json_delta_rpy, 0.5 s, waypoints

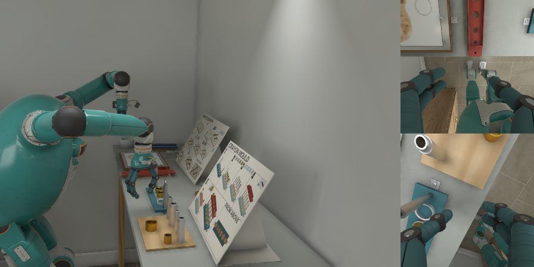R 406 -334 908, 0 0 -100, -87 -49 -1, 46, tips 0 -32 145, 12 31 146, -12 31 146. L 343 160 1039, 0 -1 -100, 0 -100 1, 70, tips 0 44 146, 12 -43 147, -12 -43 147. Camera 304 -1698 1392, 21 96 -19, 98 -21 4

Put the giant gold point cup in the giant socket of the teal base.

{"right": {"position": {"x": 15.3, "y": -131.5, "z": 1.9}, "rotation": {"roll": -0.2, "pitch": -0.1, "yaw": 4.5}, "thumb": {"thumb_x": 0.0, "thumb_y": 0.5, "thumb_z": 0.5}, "index": {"index_x": 0.0, "index_y": -0.1, "index_z": -0.1}, "middle": {"middle_x": 0.0, "middle_y": 0.9, "middle_z": -0.1}}, "left": {"position": {"x": 0.4, "y": 0.1, "z": 0.2}, "rotation": {"roll": 0.1, "pitch": 0.0, "yaw": 0.0}, "thumb": {"thumb_x": 0.0, "thumb_y": -0.3, "thumb_z": 0.2}, "index": {"index_x": 0.0, "index_y": -0.1, "index_z": 0.2}, "middle": {"middle_x": 0.0, "middle_y": -0.1, "middle_z": 0.2}}}
